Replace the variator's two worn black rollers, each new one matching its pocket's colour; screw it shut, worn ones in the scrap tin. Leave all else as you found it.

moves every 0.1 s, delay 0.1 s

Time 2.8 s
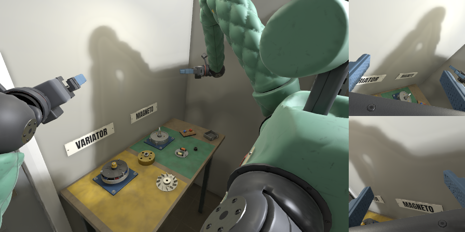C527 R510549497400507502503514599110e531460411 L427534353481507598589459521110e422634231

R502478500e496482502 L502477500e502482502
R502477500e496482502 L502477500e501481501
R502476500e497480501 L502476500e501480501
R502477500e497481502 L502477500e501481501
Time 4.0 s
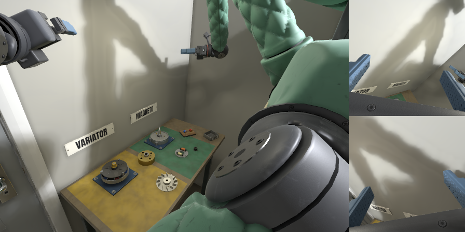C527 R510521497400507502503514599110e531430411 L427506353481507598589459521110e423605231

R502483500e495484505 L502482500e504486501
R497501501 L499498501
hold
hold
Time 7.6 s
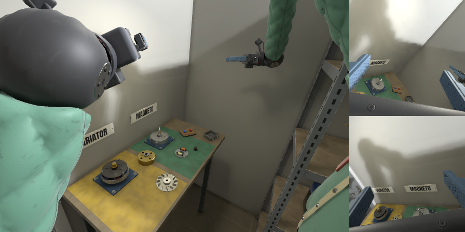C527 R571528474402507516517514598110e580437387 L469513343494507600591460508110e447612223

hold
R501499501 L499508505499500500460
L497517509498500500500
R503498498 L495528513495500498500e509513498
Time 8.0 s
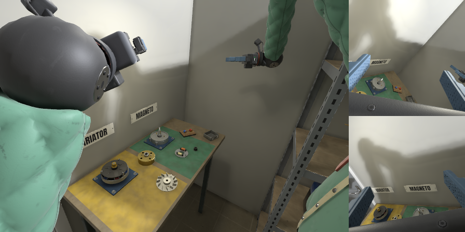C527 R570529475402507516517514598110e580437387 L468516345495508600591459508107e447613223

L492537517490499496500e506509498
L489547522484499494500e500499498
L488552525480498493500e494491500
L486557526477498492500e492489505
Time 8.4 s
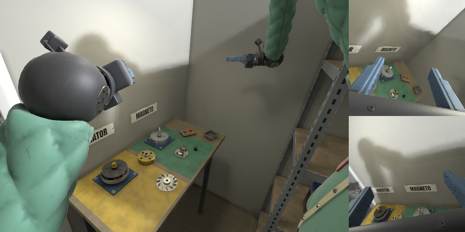C527 R571528474402507516517514598110e580437387 L463533353495525597588455516070e449615221

L486556525476497492500e490488511
L486557524475496492500e489489516
L487556523476495493500e490492523
L487556522476495493500e492496529
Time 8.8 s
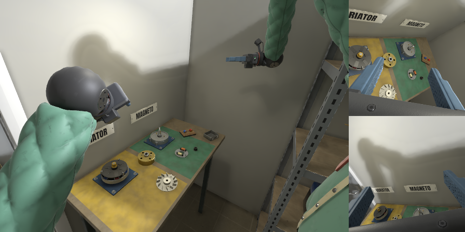C527 R570529474402507516517514598110e580437387 L456557363496556582581454536070e445610225

L487556522476495493500e494499534
L487556523476494494500e494499537
L486556523475493495500e495500540
L486554522476493495500e497501542
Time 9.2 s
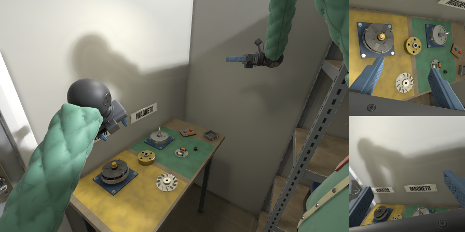C527 R570528474402507516517514598110e580437387 L449585374497584554572464560070e442609241

L487553522476493496500e497498541
L487553522476493497500e492485538
L487550521477493497500e485469533
L486547520478493498500e484464533
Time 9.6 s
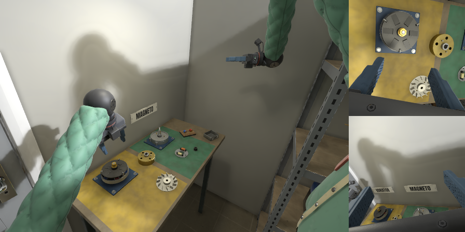C527 R570528475402507516517514598110e580437386 L444605382499596527564480574070e440606252

L486542519481493499500e488469536
L489534519487495500500e494479533
L491527517492497500500e500492529
L493518514496499500500e503500522
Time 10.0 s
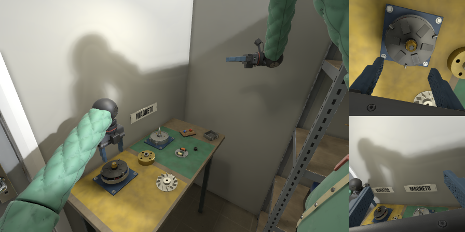C527 R570528475402507516517514598110e580437386 L437624391500600501557499582070e434593266

L496512510
L499505506
L500501502
hold
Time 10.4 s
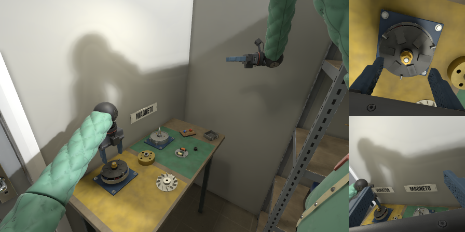C527 R570528474402507516517514598110e580437386 L435628394500600500557500582070e435594269

L501498500500499500500
hold
L502498500500500500500
L502500499500500500460
L502507499500500500460
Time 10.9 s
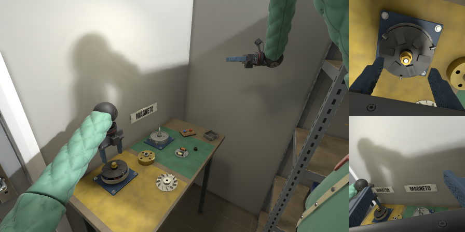C527 R570528474402507516517514598110e580437386 L435628394500600500556500583070e435594270

L502514498500500501460
L502518499500500501460
L502518499
L502515500
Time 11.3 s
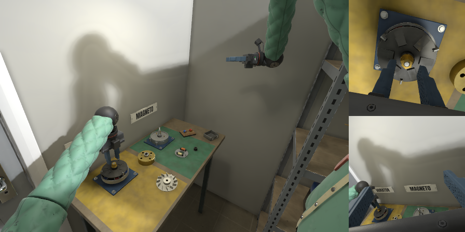C527 R570528474402507516517514598110e580437386 L436633394500600500556500583026e436596269

L502511499
L502504500
hold
hold
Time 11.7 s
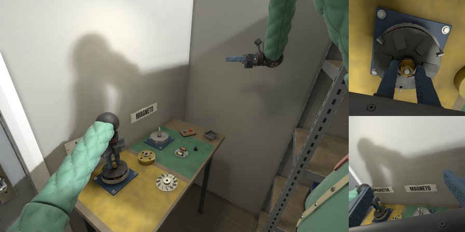C527 R570528474402507516517514598110e580437386 L436639394500600500556500583027e437598268

hold
L501498500
hold
L502497500
L502496500
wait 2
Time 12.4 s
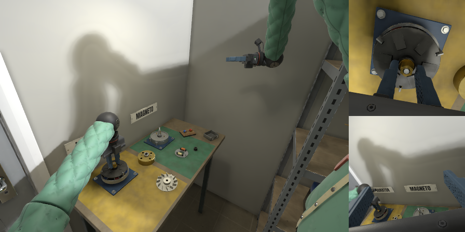C527 R570528474402507516517514598110e580437386 L436638394500600500556500583027e437598268

hold
L502499500500500500474
hold
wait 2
L502498500
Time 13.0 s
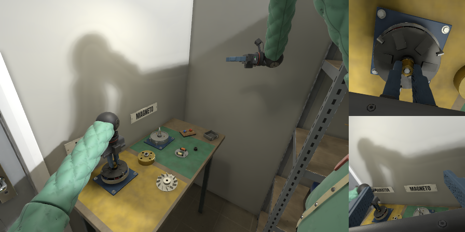C527 R570528474402507516517514598110e580437386 L436638394500600500556500583016e437598268

hold
L502498500500492500500
L502498500500476500500
L502498500500460500500
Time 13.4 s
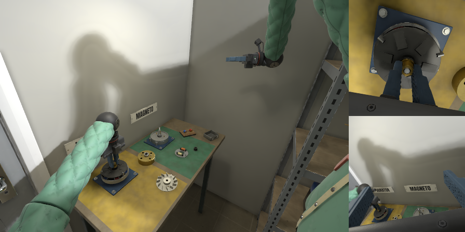C527 R570528474402507516517514598110e580437386 L436638394500600500549500587016e437598268

L502498500500450500500
L502498500500446500500
L502498500500445500500
L502498500500444500500
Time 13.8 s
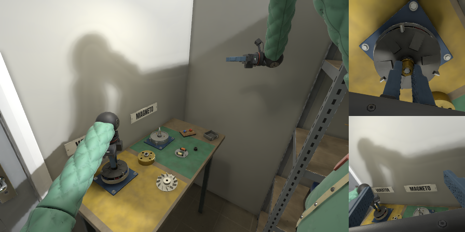C527 R570528474402507516517514598110e580437386 L436638394500600500470500595016e440605269

L502498500500445500500
L502498499500445500500
L502498499500445500500
L502498499500445500500
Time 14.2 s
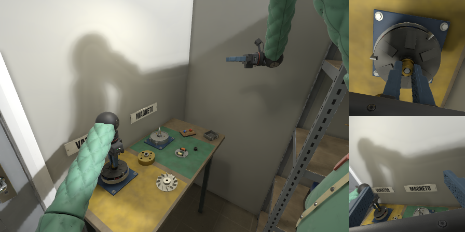C527 R570528475402507516517514598110e580437386 L436638394500600500416500554016e444611271

L502498499500444500500
L502498499500445500500
L503498499500445500500
L503498499500445500500
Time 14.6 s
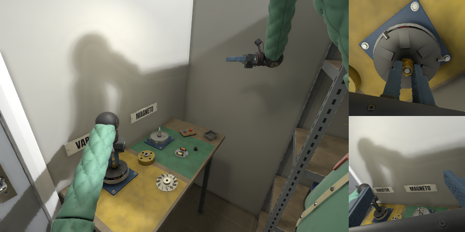C527 R570528474402507516517514598110e580437386 L436638394500600500402500478016e449620274

L503498499500445500500
L503498499500445500500e519520516
L503498499500444499500e512511512
L503498499500444499500e505504507
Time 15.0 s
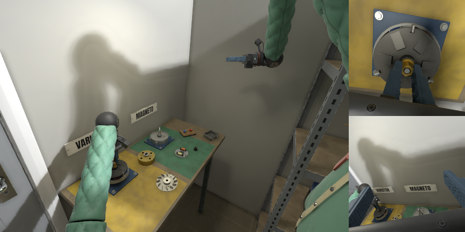C527 R570528474402507516517514598110e580437386 L435638394499600500448500415016e457628278

L503498499500445500500e502500505
L503498499500445500500e501500505
R502499500 L504498499500444500500e501500505
L504498500500445500500e501500505
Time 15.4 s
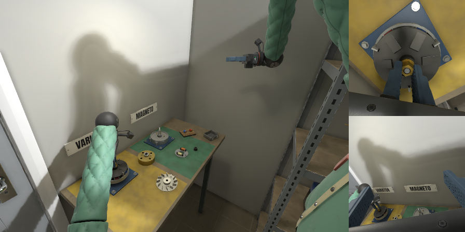C527 R570528474402507516517514598110e580437386 L435638394500600500524500403016e458630279

L503498500500444500500e501500505
L503498500501447500500e501499504
L503498500501451500500e501499504
L503498500500463500500e501499505
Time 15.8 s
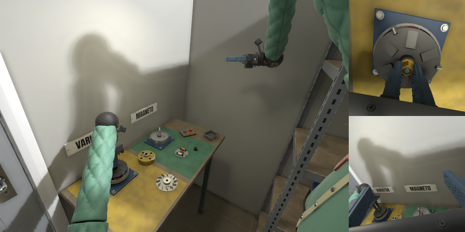C527 R570528474402507516517514598110e580437386 L435638393500600500585500447016e458630279

L503498501500480500500
hold
hold
hold
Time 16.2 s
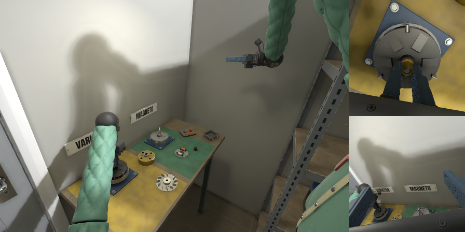C527 R570528474402507516517514598110e580437386 L435638393500600500596500471016e458630279

L503498501500501500510
L503498501500501500509
hold
hold
L501498499500508500500e488487497
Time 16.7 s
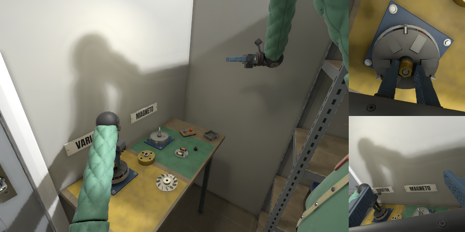C527 R571528475402507516517514598110e580437386 L436638394500600500596500471025e459630279

L501498499500525500500e468463486
L500497499501542500500e453439480
L499498498501552499500e457437483
L499498498500556499500e473456492
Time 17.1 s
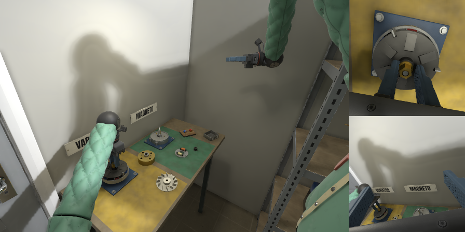C527 R571528475402507516517514598110e580437386 L436638394499600500575500434025e447617273

L501498499500557499500
L502498500500558499500
L502498500500557500500e492482502
L501498500500559500500
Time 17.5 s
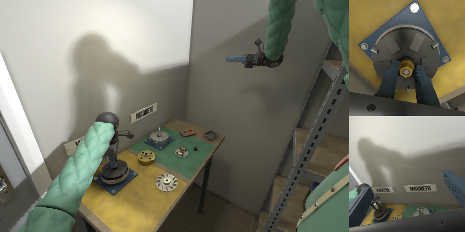C527 R570528474402507516517514598110e580437386 L436638394500600500503500400025e439603269

L501498500500558500500
L501499500500557500500
L501498500500557500500
L502498499500557499500e495486504
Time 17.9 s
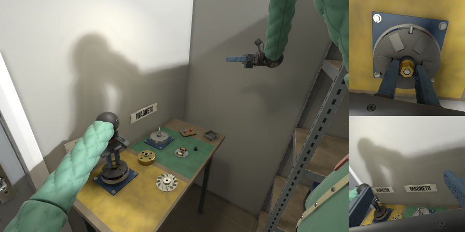C527 R570528474402507516517514598110e580437386 L436638394500600500421500439025e435595268

L502498500500557500500
L501497500500559500500
L502498500500558500500
L501498500500557500500
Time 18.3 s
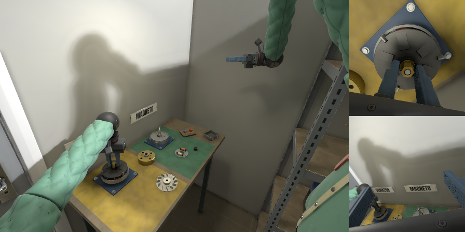C527 R570528474402507516517514598110e580437386 L436638394500600500400500507025e433590267

L502499500500557500500e497489506
L501497500500557500500
L501498500500557500500
L502498500500558500500
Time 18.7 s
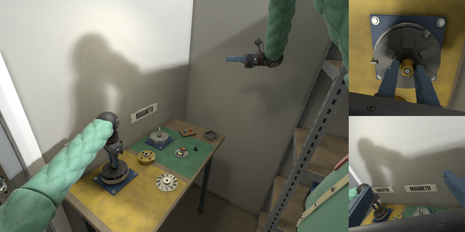C527 R570528474402507516517514598110e580437386 L436638394500600500437500578025e432585267

L502498500500558500500e498490506
L501498500500558500500
L501498500500558500500
L502499499500556500500
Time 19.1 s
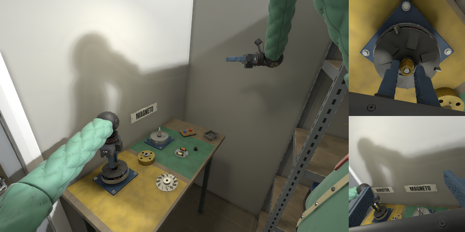C527 R570528474402507516517514598110e580437386 L436638394500600500515500599025e430580267

L502498500500551500500e499494507
L501498500500540500500
L501498500500521500500
hold
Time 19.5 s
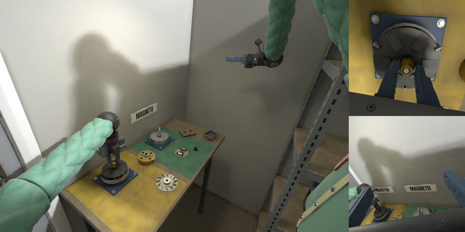C527 R570528474402507516517514598110e580437386 L436638394500600500572500569025e430577267

hold
L501498500500500500475
hold
hold
hold
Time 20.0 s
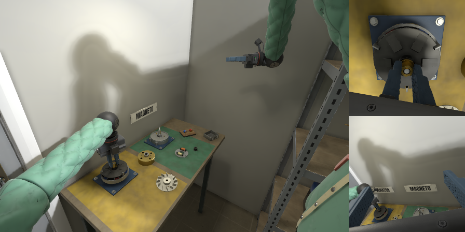C527 R570528474402507516517514598110e580437386 L436638394500600500573500568017e429577267

L502498500500498500500
L502498500500484500500
L502498500500466500500
L502498500500453500500e503508505
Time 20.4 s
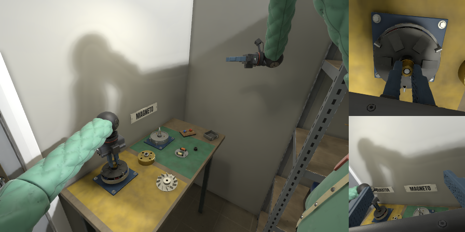C527 R570528474402507516517514598110e580437386 L436638394500600500562500578016e430578267

L502498500500446500500
L502498500500443501500
L502498500500443501500
L502498500500442500500e504511506
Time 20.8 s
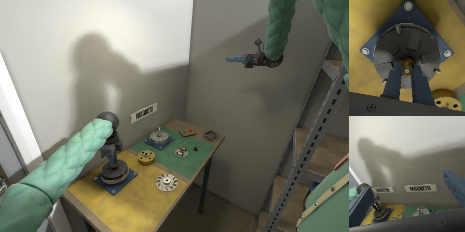C527 R570528474402507516517514598110e580437386 L436638394500600500490500599016e430581267

L502498500500443500500
L502498499500444500500
L502498499500443500500
L502498499500442500500e505513506
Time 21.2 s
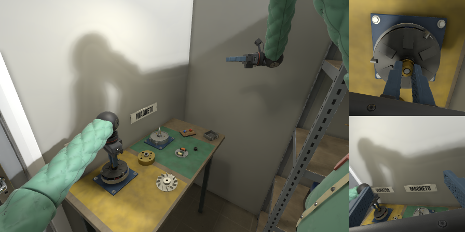C527 R570528474402507516517514598110e580437386 L436638394500600500421500561016e432585267

L502498499500442500500
L502498499500443500500
L502498499500443500500
L502498499500443500500e506514507
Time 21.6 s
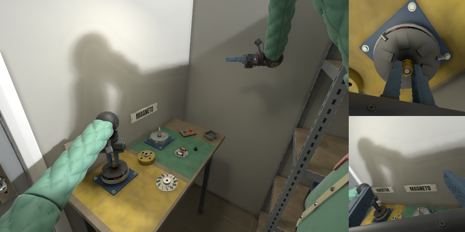C527 R570528474402507516517514598110e580437386 L436638394500600500401500483016e433590267

L502498499500442500500
L502498499500442500500
L502498499500442500500e508516508
L502498499500443500500
